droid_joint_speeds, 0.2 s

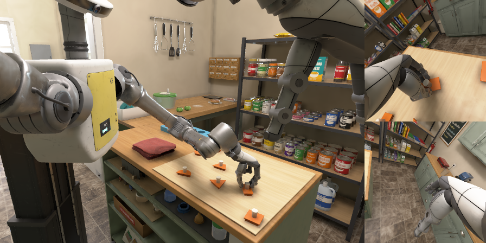R joints 1 123 13 123 100 -54 45, 532 -417 436, 0 0 -100, 100 0 0, 104, tips 9 -10 133, 25 112 135, 7 113 135, -11 113 131. L joints 41 29 -59 109 13 -97 84, 616 87 41, 0 0 -100, -97 -25 0, 24, tips 15 -29 134, 26 -69 136, 7 -69 136, -11 -43 71. Torso joints 811. Base. Camera 370 -659 515, -1 96 -28, 100 1 0

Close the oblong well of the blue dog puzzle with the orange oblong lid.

[0.00, 0.00, 0.00, 0.00, 0.00, 0.00, 0.00, 0.00, 0.000, 0.000, 0.000, 0.000, 0.000, 0.000, 0.000, 0.000, 0.000, 0.000, 0.000, 0.000, 0.00, 0.00, 0.00, 0.00, 0.00, 0.00, 0.00, 0.85, 0.006, -0.004, 0.000, 0.000, 0.017, 0.000, 0.000, 0.022, 0.000, 0.000, 0.000, 0.000, 0.000, 0.000, 0.000, 0.00]
